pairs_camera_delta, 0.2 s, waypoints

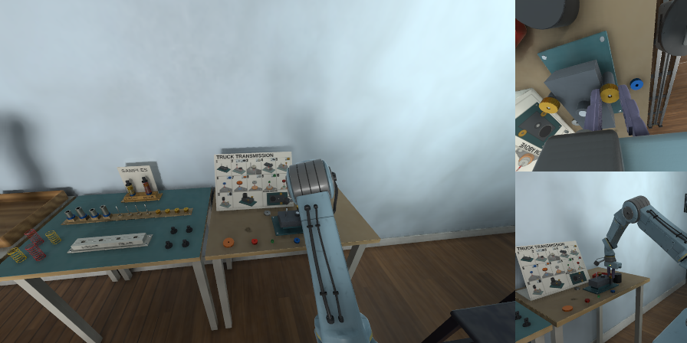R 216 210 848, 0 86 51, 6 51 -86, 23. Camera 1488, 0 -86 -51

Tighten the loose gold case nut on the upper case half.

position x=+6 y=+1 z=-1 rotation rx=+0.0 ry=+24.1 rz=+14.2 grip=-23
